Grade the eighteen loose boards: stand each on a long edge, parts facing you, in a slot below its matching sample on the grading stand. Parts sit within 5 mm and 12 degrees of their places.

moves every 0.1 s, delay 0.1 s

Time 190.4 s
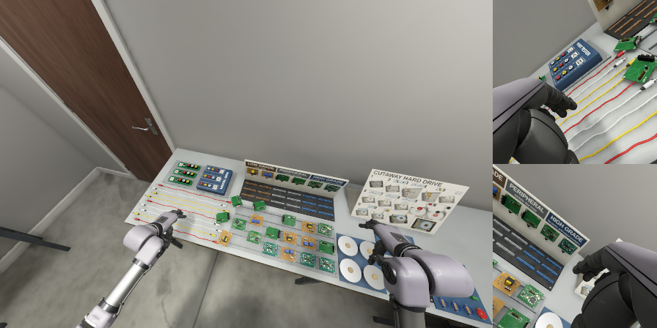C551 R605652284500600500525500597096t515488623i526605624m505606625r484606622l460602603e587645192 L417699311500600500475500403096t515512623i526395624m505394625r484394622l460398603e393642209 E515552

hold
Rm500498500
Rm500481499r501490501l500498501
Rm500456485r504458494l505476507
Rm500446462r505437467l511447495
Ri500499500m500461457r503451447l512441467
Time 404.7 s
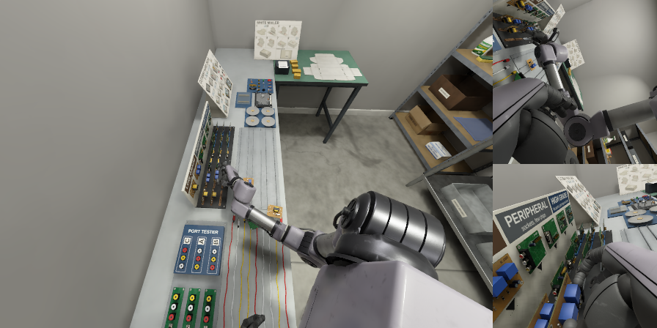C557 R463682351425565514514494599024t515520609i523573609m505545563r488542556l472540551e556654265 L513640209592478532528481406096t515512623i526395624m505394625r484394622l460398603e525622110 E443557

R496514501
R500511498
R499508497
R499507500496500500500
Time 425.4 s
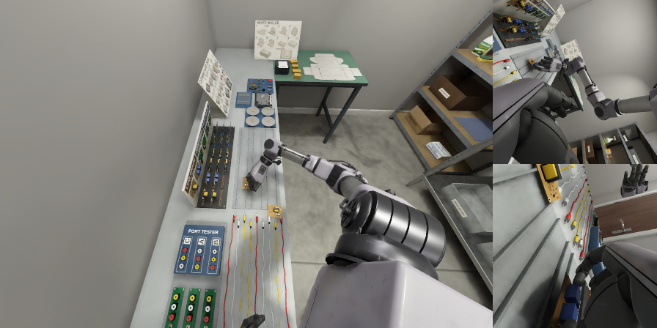C557 R504692347440580500484488402024t515520609i523573609m505544565r488541557l473539552e586627318 L513640209592478532528481406096t515512623i526395624m505394625r484394622l460398603e525622110 E443557

R486486499490534485500t502509498m500501498r500501499l500501499
R484487500490536484500
R482489501491536485500
R482490501491536485500
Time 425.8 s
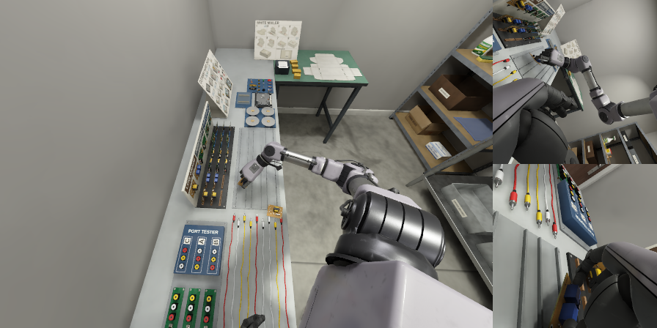C557 R498686347464592513435485425024t515520609i523574609m505545563r488542556l472540551e593624317 L513640209592478532528481406096t515512623i526395624m505394625r484394622l460398603e525622110 E443557

R482491502490536484500
R481492504490537484500
R480494505491537484500
R480495505491538483500
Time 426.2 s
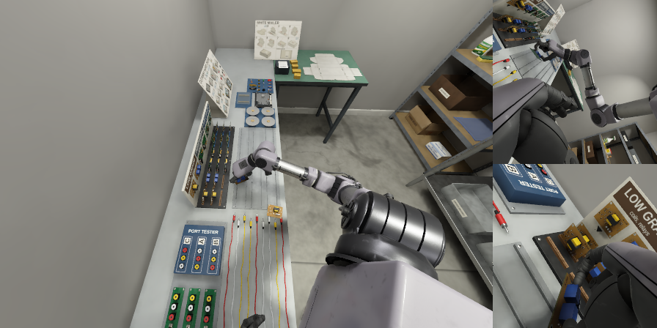C557 R492683348494599510404497471024t515520609i523574609m505545562r488543556l472540551e587633310 L513640209592478532528481406096t515512623i526395624m505394625r484394622l460398603e525622110 E443557

R482495505490538484500
R485495505490536493500
R487496505490536503500
R491497504491535512500
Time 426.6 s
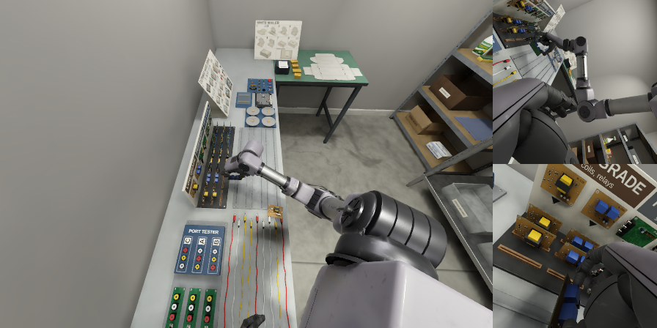C557 R485681350509599492404511526024t515520609i523574609m505545562r488543556l472540551e568644302 L513640209592478532528481406096t515512623i526395624m505394625r484394622l460398603e525622110 E443557

R492497503493536518500
R493498502494536521500
R492499501494536522500
R492500500494535522500
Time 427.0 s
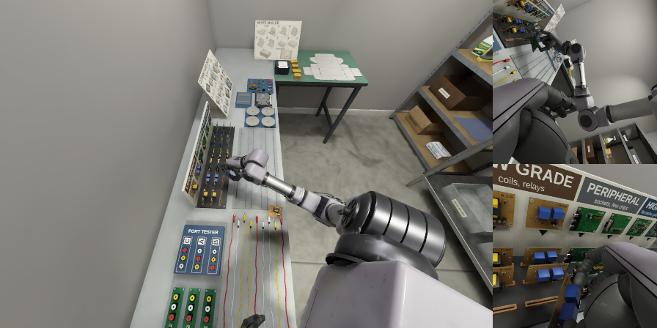C557 R480679351475596484431494572024t515520609i523574609m505545562r488543556l472540551e574646295 L513640209592478532528481406096t515512623i526395624m505394625r484394622l460398603e525622110 E443557

R492501498494535522500
R493503497493536522500
R494504497493536521500
R495505497494533519500
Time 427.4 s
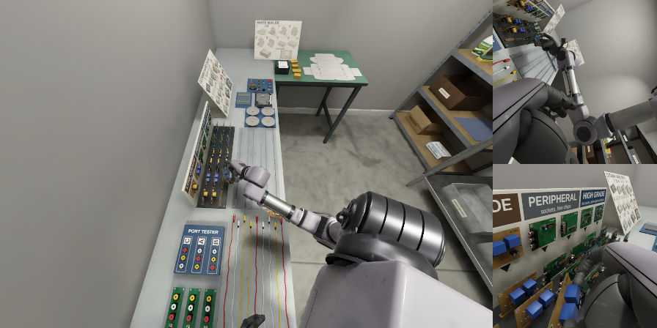C557 R475679351437578501487488599024t515520609i523574609m505545562r488543556l472540551e571652273 L513640209592478532528481406096t515512623i526395624m505394625r484394622l460398603e525622110 E443557

R497505496496527516500
R498503497498515509500
R499502499499505503500
hold
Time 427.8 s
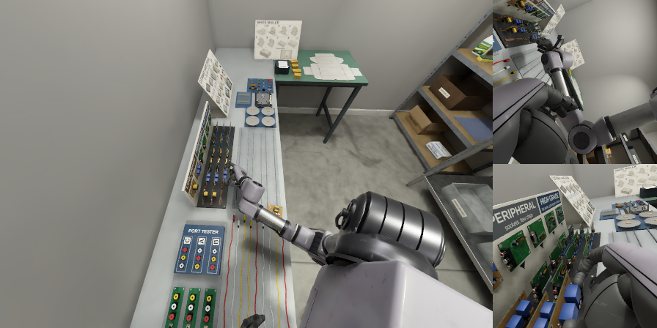C557 R474680350429568515514493599024t515520609i523574609m505545562r488543556l472540551e566653265 L513640209592478532528481406096t515512623i526395624m505394625r484394622l460398603e525622110 E443557

hold
R494508502498500497500
R488516503497500494500
R489516503
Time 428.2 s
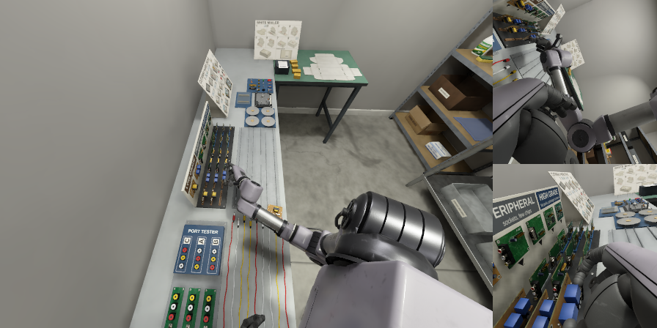C557 R472683351431571514514494599024t515520609i523574609m505545562r488543556l472540551e564653265 L513640209592478532528481406096t515512623i526395624m505394625r484394622l460398603e525622110 E443557

R496514500
R501511498500500499500
R500508498499500499500
R499505501496500500500
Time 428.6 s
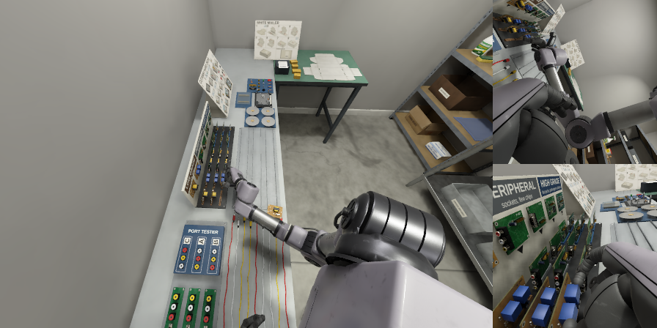C557 R470688351433573513514495599024t515520609i523574609m505545562r488543556l472540551e560653265 L513640209592478532528481406096t515512623i526395624m505394625r484394622l460398603e525622110 E443557

R500504503493500500500
R500501503494500500500
hold
hold
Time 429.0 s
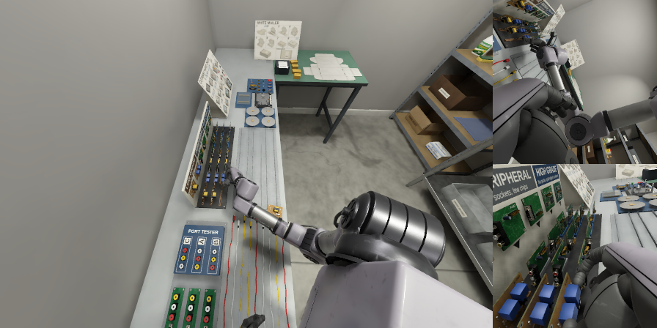C557 R470690351432573508514502599024t515520609i523574609m505545562r488543556l472540551e560653268 L513640209592478532528481406096t515512623i526395624m505394625r484394622l460398603e525622110 E443557

hold
R500500500t501507498i499494499
Rt501502499i500498500
Rt500499500i500501500
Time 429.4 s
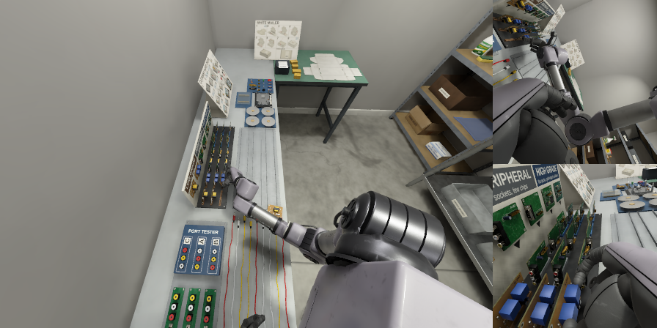C557 R470690351433573508514502599024t515520609i523574610m505545562r488543556l472540551e560653268 L513640209592478532528481406096t515512623i526395624m505394625r484394622l460398603e525622110 E443557

hold
Rt500499500
Rt500499500i500501500
Rt500497500i500503501
Rt500496501i500504502
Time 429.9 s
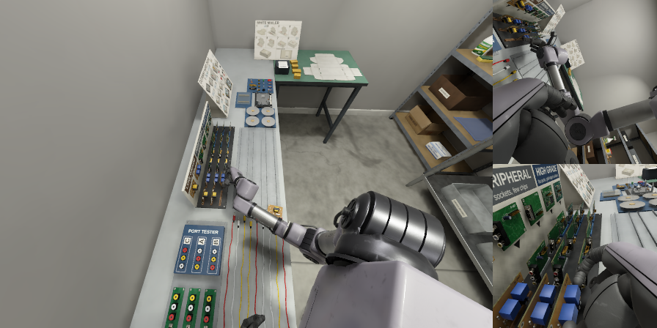C557 R470690351433573508514502599027t515518609i524575610m505545562r488543556l472540551e559653268 L513640209592478532528481406096t515512623i526395624m505394625r484394622l460398603e525622110 E443557

Ri500502501m500499503r500499502l500499502
Rm500499506r500499505l500499504
R501499500m500500506r500498506l500499505
R507496499499501500500m500500506r500498506l500499505
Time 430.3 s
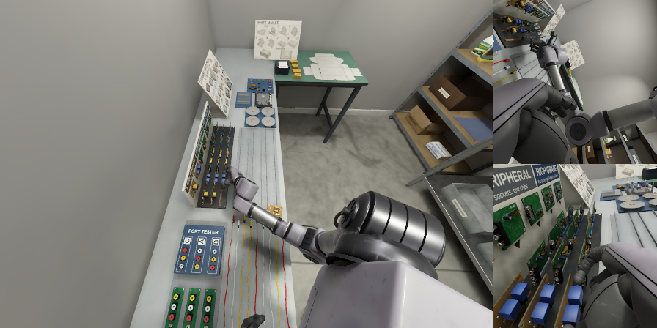C557 R470690351433573508514502599032t515514610i524578611m505544567r488541559l473539554e560653268 L513640209592478532528481406096t515512623i526395624m505394625r484394622l460398603e525622110 E443557

R515492498496504498500m500500506r500499505l500499504
R529489496489512494500
R543489494481520491500t501500500
R552491491477524489500m500500501r500500501
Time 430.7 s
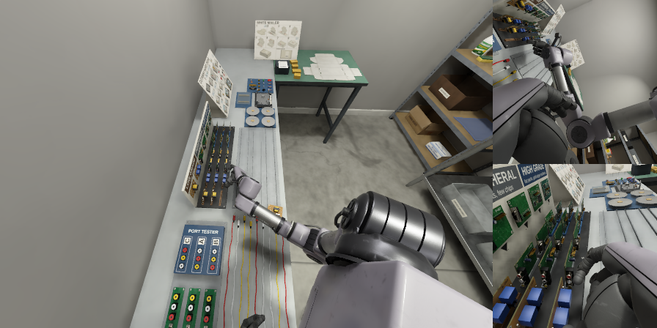C557 R477686350436577507523510597032t515514610i524578611m505544573r489540565l473538559e563653267 L513640209592478532528481406096t515512623i526395624m505394625r484394622l460398603e525622110 E443557

R556494489476525488500
R558495489476525487500
R558496490476524487500
R558497490477524488500
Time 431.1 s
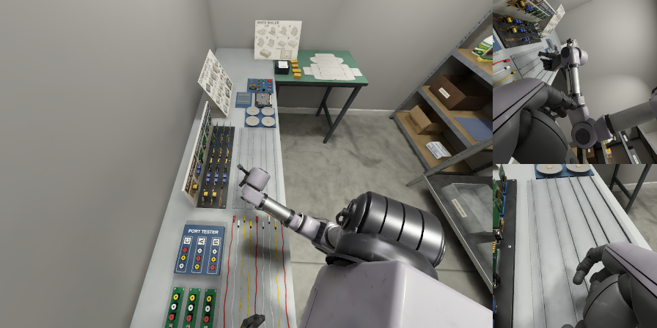C557 R502684345451587500559533574032t516514610i524578611m505544574r489540566l473538559e572651275 L513640209592478532528481406096t515512623i526395624m505394625r484394622l460398603e525622110 E443557

R559498490476524488500
R555499490477523488500
R553499491478522488500
R552499491478521489500
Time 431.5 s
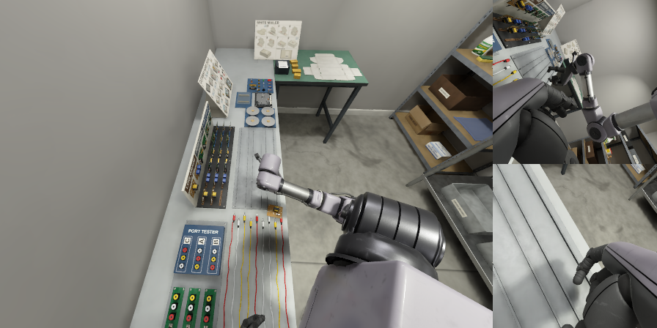C557 R527683340463592485585540535032t516514610i524578611m505544574r489540566l473538559e592638296 L513640209592478532528481406096t515512623i526395624m505394625r484394622l460398603e525622110 E443557

R552499491478521489500
R552499491477523488500
R552499490476524488500
R552500491475526488500
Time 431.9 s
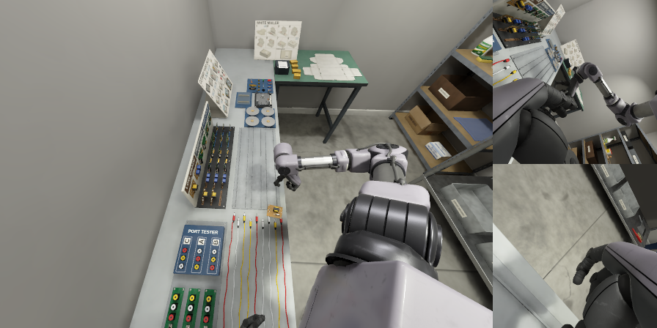C557 R550683335470589466595529494032t516514610i524578611m505544574r489540566l473538559e608598325 L513640209592478532529481406096t515512623i526395624m505394625r484394622l460398603e525622110 E443557

R552501493475528487500
R545502493475527488500
R536503493476525489500
R521503494482518492500
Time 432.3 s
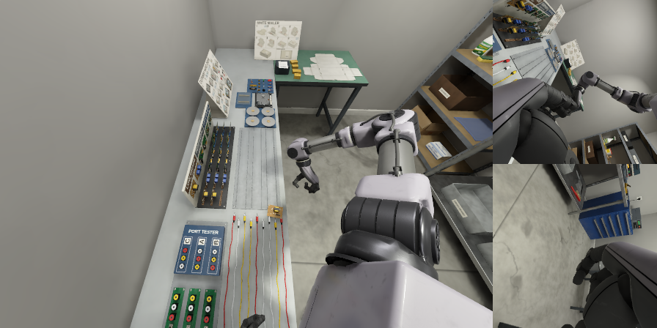C557 R571684331468579447586501450032t516514610i524578611m505544574r489540566l473538559e606585332 L513640209592478532528481406096t515512623i526395624m505394625r484394622l460398603e525622110 E443557

R508502497491508496500
hold
hold
B500500501
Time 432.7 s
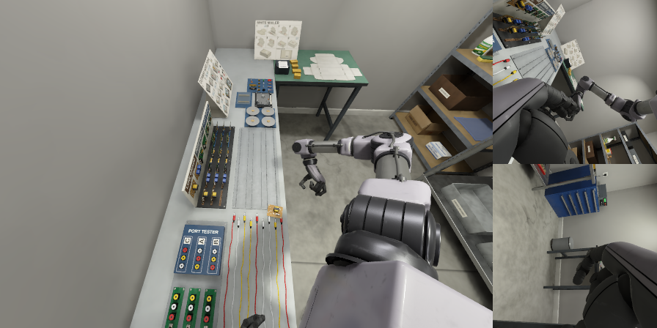C557 R577684329464572440577486438032t516514610i524578611m505544574r489540566l473538559e608596326 L513640209592478532528481406096t515512623i526395624m505394625r484394622l460398603e525622110 E443557

B499504510
B496511525
B493519542
B490526555
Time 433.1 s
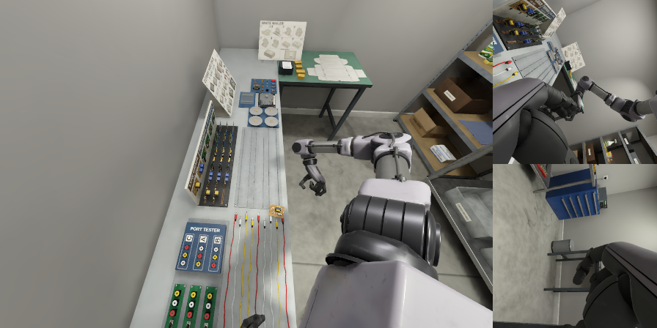C557 R577684329465572440577486438032t516514610i524578611m505544574r489540566l473538559e608596326 L513640209592478532528482406096t515512623i526395624m505394625r484394622l460398603e525622110 E443557

B489530563
B489530564
B489528561
B490523551
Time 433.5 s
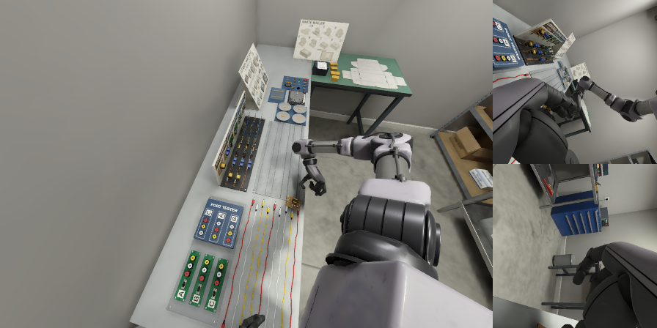C557 R576684329465572440577486438032t516514610i524578611m505544574r489540566l473538559e606596326 L513640209592478532528481406096t515512623i526395624m505394625r484394622l460398603e527622109 E443557

B493518540
B497510522
hold
hold
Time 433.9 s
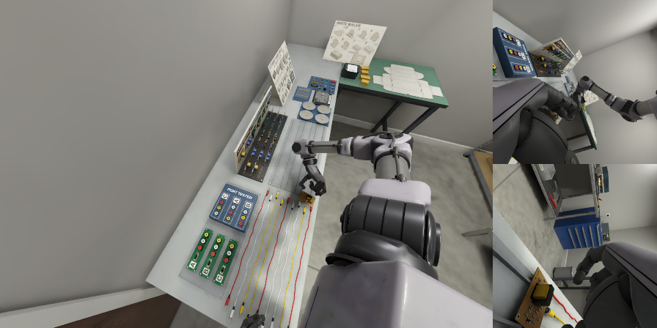C557 R576684329465572440577486438032t516514610i524578611m505544574r489540566l473538559e608596326 L513640209592478532529481406096t515512623i526395624m505394625r484394622l460398603e525622110 E443557

hold
hold
hold
hold
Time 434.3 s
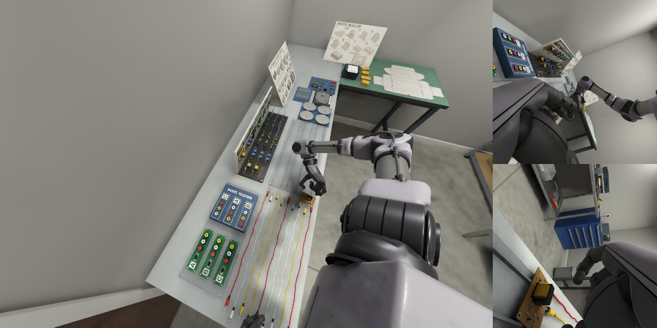C557 R577684329465572440577486438032t516514610i524578611m505544574r489540566l473538559e608596326 L513640209592478532528481406096t515512623i526395624m505394625r484394622l460398603e525622110 E443557

R504507494500499500500t500502499i500499499
R508514488t500505499i500495499
R507517489
R504518495
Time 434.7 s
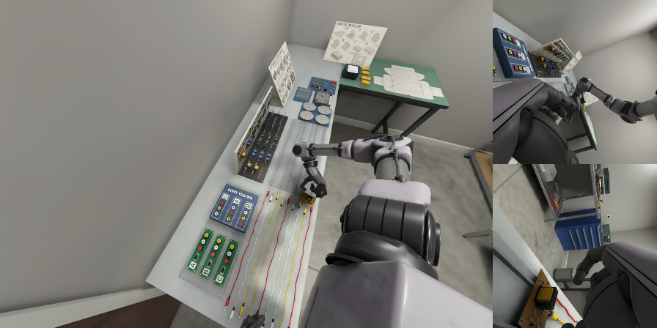C557 R578687326465572440578486438029t516516609i524577610m505544574r489540566l473538559e609598324 L513640209592478532528481406096t515512623i526395624m505394625r484394622l460398603e525622110 E443557

R501517499i500499499
R500513499t500504499i500497499m500500499r500500499
R500507500t500501500i500498500m500500501r500500501
Ri500499500m500500501r500500501
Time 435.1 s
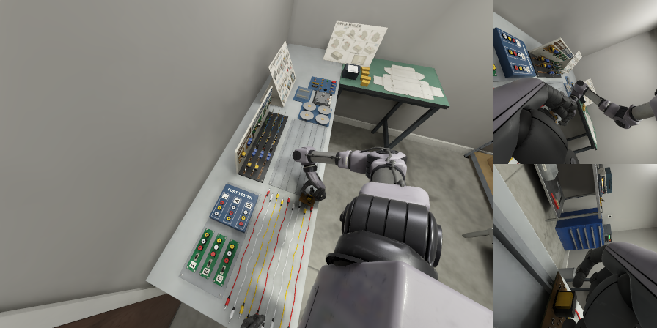C557 R579694325465571440578486438022t516521608i523572609m505544574r489540566l473538559e609609318 L513640209592478532528481406096t515512623i526395624m505394625r484394622l460398603e525622110 E443557

Rt500503499i500496499m500500499r500500499l500500499
Rt499500500i500499500m500500499r500500499l500500501
Rt500503499i500497499m500500499r500500499l500500499
Rt500501501i500498501m500500501r500500501l500500501
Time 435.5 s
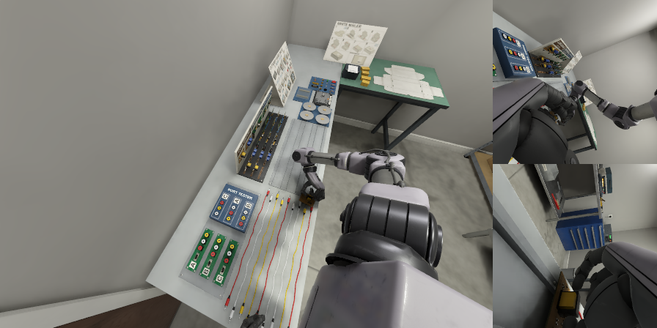C557 R579695325465572440578486438019t515522608i523569609m505544574r489540565l473538559e609609318 L513640209592478532528481406096t515512623i526395624m505394625r484394622l460398603e525622110 E443557

Rt500504501i500496501
Ri500496501
Rt500504500i500495500
Ri500495500
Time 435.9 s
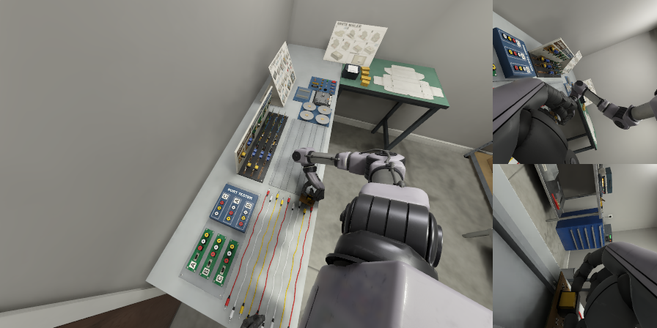C557 R579695325465572440578486438013t515526609i522565610m505544574r489540566l473538560e609609318 L513640209592478532528481406096t515512623i526395624m505394625r484394622l460398603e525622110 E443557

Rt500499499i500499499
Rt501502498i500497498m500500499r500500499l500500499
Rt501506497i500494496m500500497r500500497l500500497
Rt501508497i500493497
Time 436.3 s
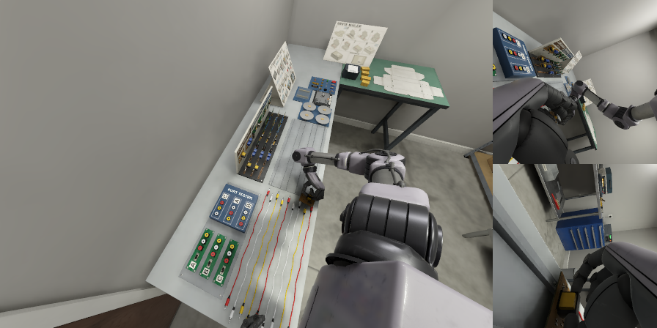C557 R579695325465572440578486438012t516526608i522563609m505544574r489540566l473538559e609609318 L513640209592478532528481406096t515512623i526395624m505394625r484394622l460398603e525622110 E443557

Rm500500497r500500497l500500498
Rt500508498i499492497m500500497r500500497l500500498
Rt501508498m500500497r500500497l500500498
Rm500500497r500500497l500500498
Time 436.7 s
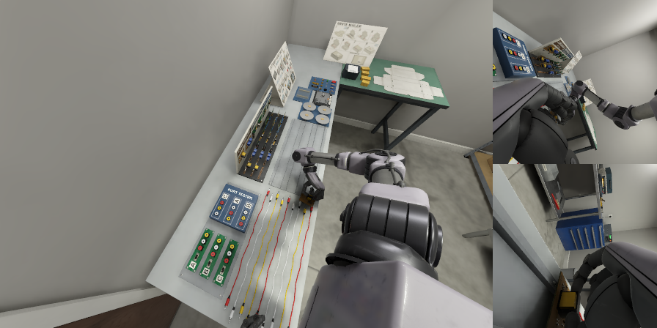C557 R579695325465572440578486438011t515527608i522563609m505544570r489540561l473538556e609609318 L513640209592478532528481406096t515512623i526395624m505394625r484394622l460398603e525622110 E443557

hold
R500499500m500500497r500501497l500501498
R502495501501500500500
R503488504502499500500m500500497r500501498l500501498
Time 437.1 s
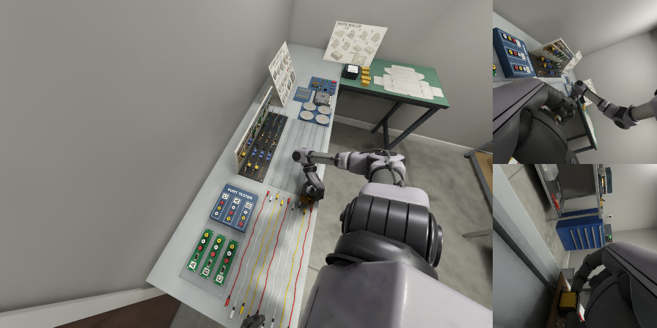C557 R579694325465572440578486438011t515527608i522563609m505544566r488541558l473538553e609608318 L513640209592478532528481406096t515512623i526395624m505394625r484394622l460398603e525622110 E443557

R502477509503498501500
R498471516506495501500m500501498r500501499l500501498
R492480532515488502500
R485493547523481503500
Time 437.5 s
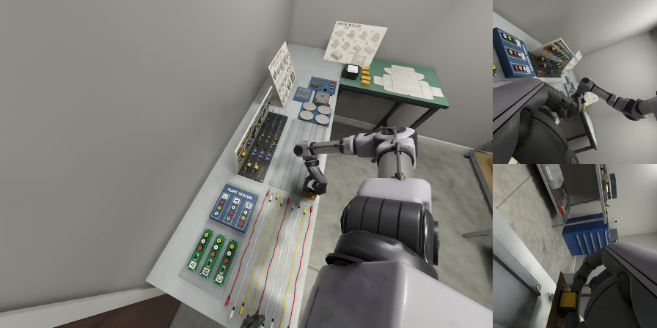C557 R580685331468577444582492443011t515527608i522563609m505544563r488542556l472539551e609592327 L513640209592478532528481406096t515512623i526395624m505394625r484394622l460398603e525622110 E443557

R482500554526479504500
R481502555527480506500
R479501554527481506500
R475499554527480506500
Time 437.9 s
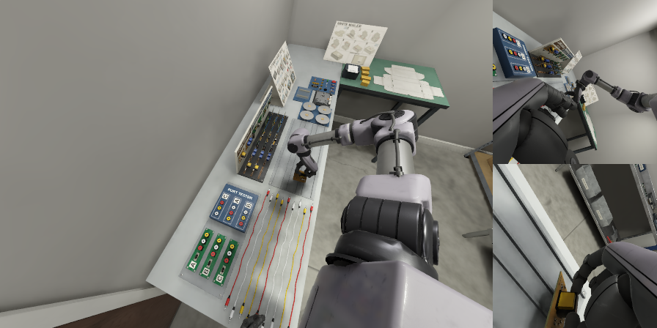C557 R572685355476592469595515472012t515527608i522562609m505545563r488542556l472540551e604583333 L513640209592478532528481406096t515512623i526395624m505394625r484394622l460398603e525622110 E443557

R470496549528479507500
R466493545529478508500
R461489540530476510500
R457488531531474511500
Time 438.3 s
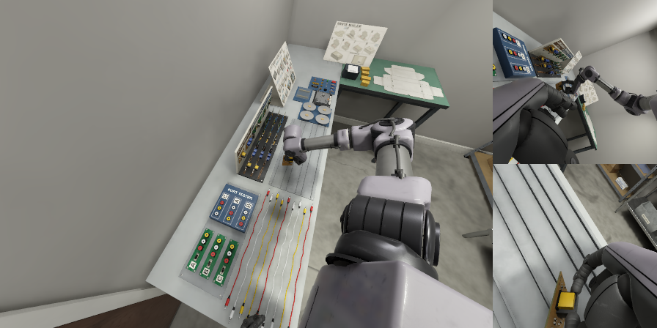C557 R558683377470596499595529513012t515527608i522562609m505545563r488542556l472540551e605587331 L513640209592478532528481406096t515512623i526395624m505394625r484394622l460398603e525622110 E443557

R455487515531473511500
R456488497530473512500
R461488476529473512500
R467489460527475511500
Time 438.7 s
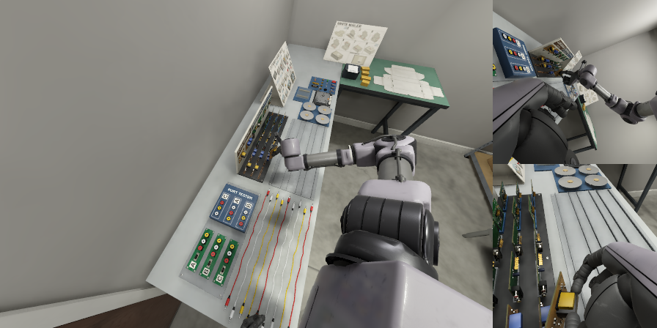C557 R536675380447581525570524568012t515527608i522562609m505545563r488542556l472540551e613600319 L513640209592478532528481406096t515512623i526395624m505394625r484394622l460398603e525622110 E443557

R479493452521480508500
R488495453516485506500
R496497473509492503500
R499499491
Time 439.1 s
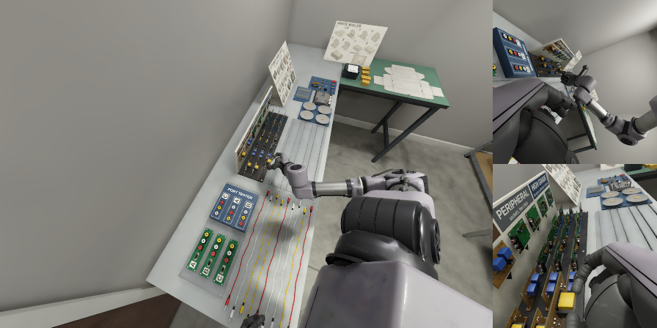C557 R530672363435571529551512585012t515527608i522562609m505545563r488542556l472540551e619611302 L513640209592478532528481406096t515512623i526395624m505394625r484394622l460398603e525622111 E443557

R500500500
R500501501500500501500
R501501500
hold
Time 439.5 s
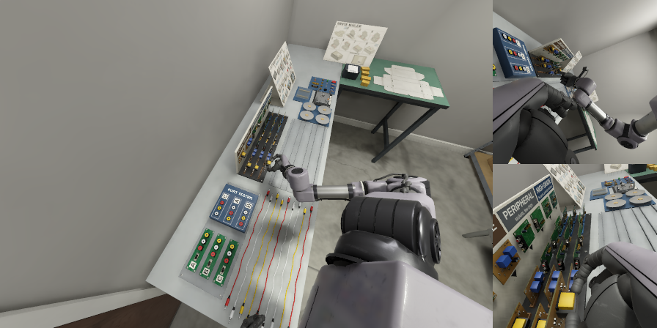C557 R530672362434570529550511586012t515527608i522562609m505545563r488542556l472540551e620613299 L513640209592478532528481406096t515512623i526395624m505394625r484394622l460398603e525622110 E443557

hold
R496514502503501495500
R491529504506502490500
R486532501504501493500
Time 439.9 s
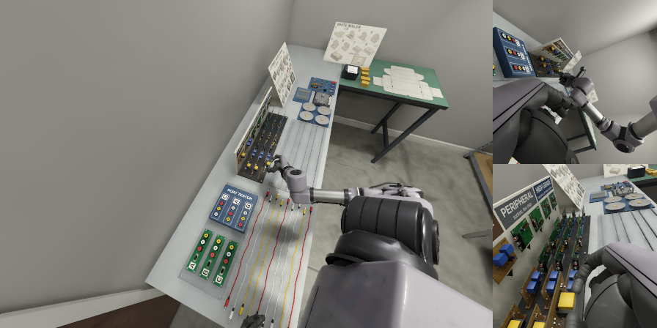C557 R529677364438572532551506586012t515527608i522562609m505545563r488542556l472540551e618619294 L513640209592478532528481406096t515512623i526395624m505394625r484394622l460398603e525622110 E443557

R488526502
R494519504
R497515501
R498511498
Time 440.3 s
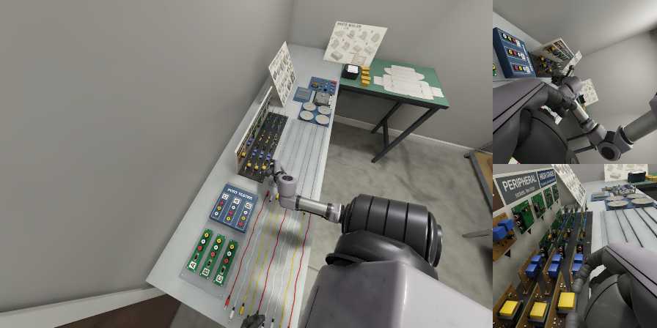C557 R525687364442574534552501586012t515527608i522562609m505545563r488542556l472540551e605636281 L513640209592478532528481406096t515512623i526395624m505394625r484394622l460398603e525622110 E443557

R499508498
R500507500497500501500
R500506502493500503500
R501503502494500502500
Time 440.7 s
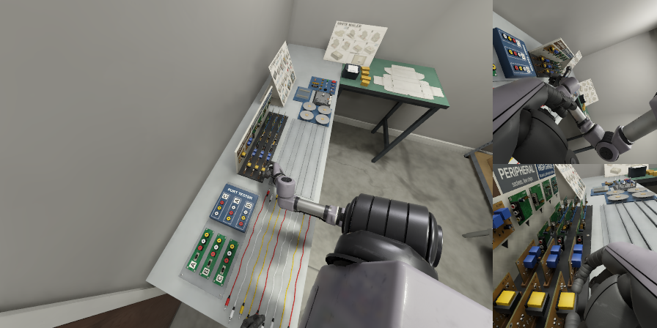C557 R524691364441574532552505585012t515527608i522563609m505545563r488542556l472540551e603637280 L513640209592478532528481406096t515512623i526395624m505394625r484394622l460398603e525622110 E443557

hold
hold
R500500500
Rt502507498r500501500
Rt501503500i500497499
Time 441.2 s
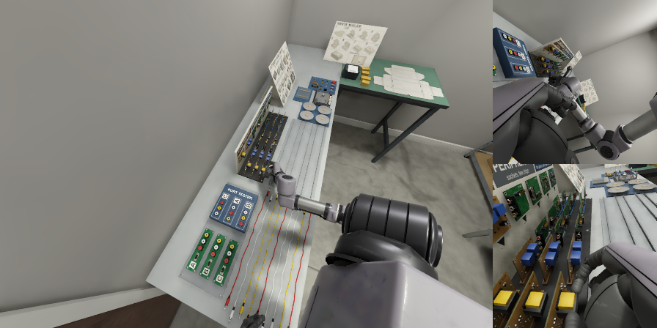C557 R524692364440574529552508585012t515527609i522563610m505545563r488543556l472540551e604637281 L513640209592478532528481406096t515512623i526395624m505394625r484394622l460398603e525622110 E443557

Rt500499500i500501500r500499500
Rr500499500
Ri500501500
Rt500499500i500501500
Rt500497500i500502500
Rt500495500i500504499
Rt500497500i500504500m500500502r500500502l500499501
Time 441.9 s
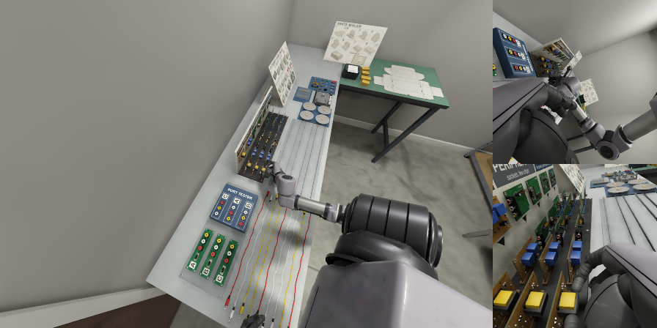C557 R524692364440574529552508585016t515524608i523566610m505545563r488542556l472540551e604637281 L513640209592478532528481406096t515512623i526395624m505394625r484394622l460398603e525622110 E443557

Rt501500500m500499505r500499505l500499504
Rm500500506r500498506l501498505
R504496499m500500506r500499506l500498505
R509490497t500501500m500500505r500500505l500499504
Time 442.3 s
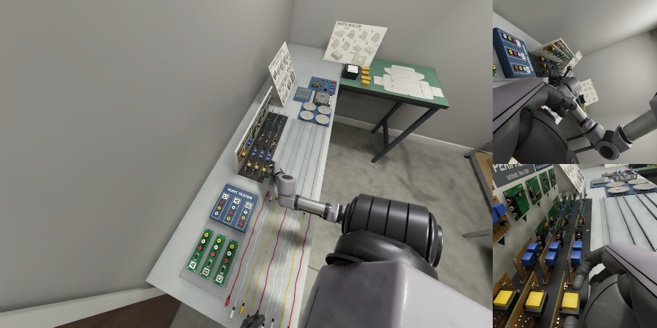C557 R525692364440574529552509585019t516522608i523569610m505544569r489540562l473538555e604637281 L513640209592478532528481406096t515512623i526395624m505394625r484394622l460398603e525622110 E443557

R518479494m500499504r500500503l500500503
R524469491m500499503
R518476493l500500501
R506491497m500500501
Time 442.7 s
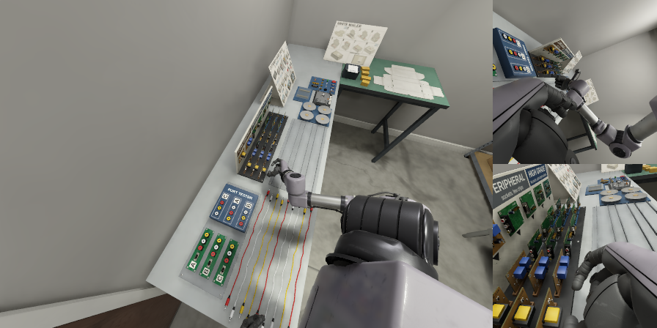C557 R533682361440575529552508585018t516523608i523569610m505543574r489540565l473537559e616624288 L513640209592478532528481406096t515512623i526395624m505394625r484394622l460398603e525622110 E443557

hold
hold
R512487497t500499500i500501500
R520477494500501500500t500496500i501505500
